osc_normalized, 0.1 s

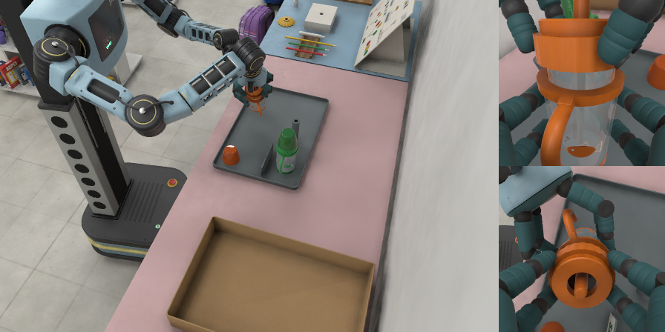R 554 -30 184, 0 45 -89, 100 5 2, 42, tips 19 -29 130, 19 29 131, -19 30 131, -19 -29 131. L 553 1 122, 55 -71 -45, -84 -49 -25, 51, tips 19 33 131, 19 -35 131, -19 -33 131, -19 32 131. Base. Camera 707 -1052 1060, -11 63 -77, 99 15 -1

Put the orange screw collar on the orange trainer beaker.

[0.001, 0.002, -0.011, -0.005, -0.002, 0.002, 0.51, 0.000, 0.000, 0.000, 0.000, 0.000, 0.000, 0.000, 0.000, 0.000, 0.000, 0.000, 0.000, 0.000, 0.000, 0.000, 0.000, 0.000, 0.000, 0.35, 0.000, 0.000, 0.000, 0.000, 0.000, 0.000, 0.000, 0.000, 0.000, 0.000, 0.000, 0.000, 0.000, 0.000, 0.000]
